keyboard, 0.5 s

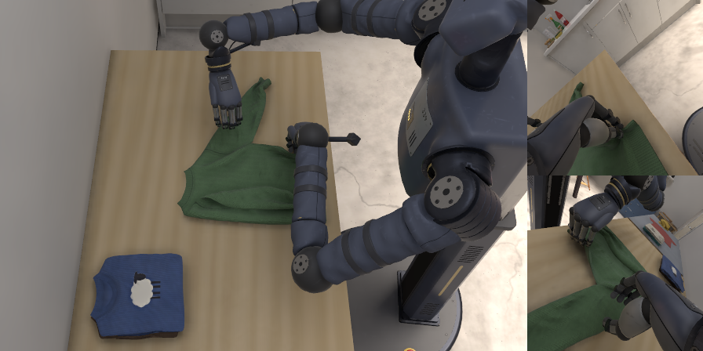R -31 1258 996, 1 100 0, 30 0 -96, 35, tips 15 22 124, 21 72 126, 4 72 125, -13 73 121, -28 75 109. L 169 1299 908, 0 100 -4, 3 -4 -100, 0, tips 16 -44 125, 22 -57 127, 2 -47 126, -13 -47 121, -28 -49 109. Base. Camera 1327, 4 84 54, 100 -4 0

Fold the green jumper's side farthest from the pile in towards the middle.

R> a20 f35 s44 e8
